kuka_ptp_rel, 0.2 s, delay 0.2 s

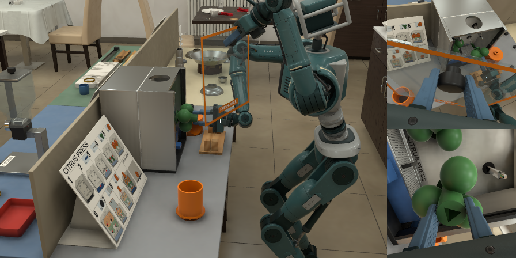R joints 102 -17 -139 100 -159 102 54, 505 55 910, 100 1 0, 0 0 100, 37. L joints 150 75 -82 91 -65 105 3, 343 388 1325, 65 -36 -67, -48 -88 -1, 35. Torso joints 330. Base. Camera 257 1854 1685, 13 -90 -41, -99 -14 -1

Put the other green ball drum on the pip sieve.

R: PTP_REL {A1 -0.06, A2 0.11, A3 -0.17, A4 -0.88, A5 -0.18, A6 -0.90, A7 -0.20}
R: GRIP(0.0)
L: GRIP(0.0)
